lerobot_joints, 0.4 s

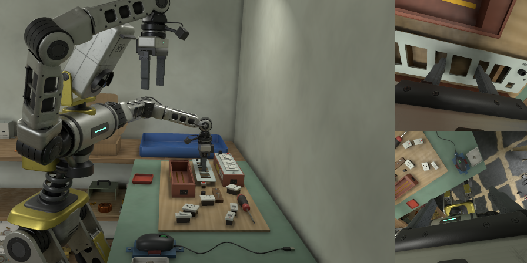R joints 162 21 -119 78 -27 109 -129, 323 -110 1291, 0 0 -100, 0 -100 0, 110. L joints 116 91 -129 79 -88 77 6, 335 596 839, 0 0 -100, -30 95 0, 60. Torso joints 367. Base. Camera 660 -1086 1390, -20 95 -22, 97 22 5
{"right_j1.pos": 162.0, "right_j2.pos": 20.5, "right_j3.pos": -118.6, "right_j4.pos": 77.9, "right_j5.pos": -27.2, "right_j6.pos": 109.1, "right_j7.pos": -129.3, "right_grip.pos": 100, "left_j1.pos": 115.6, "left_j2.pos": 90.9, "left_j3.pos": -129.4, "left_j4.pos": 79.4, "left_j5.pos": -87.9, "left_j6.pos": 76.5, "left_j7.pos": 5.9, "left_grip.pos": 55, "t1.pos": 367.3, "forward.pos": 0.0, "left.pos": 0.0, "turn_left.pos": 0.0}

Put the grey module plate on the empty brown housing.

{"right_j1.pos": 162.0, "right_j2.pos": 20.6, "right_j3.pos": -118.6, "right_j4.pos": 78.0, "right_j5.pos": -27.2, "right_j6.pos": 109.1, "right_j7.pos": -129.3, "right_grip.pos": 100, "left_j1.pos": 118.4, "left_j2.pos": 92.9, "left_j3.pos": -123.7, "left_j4.pos": 81.7, "left_j5.pos": -90.7, "left_j6.pos": 84.6, "left_j7.pos": 6.8, "left_grip.pos": 46, "t1.pos": 367.4, "forward.pos": 0.0, "left.pos": 0.0, "turn_left.pos": 0.0}
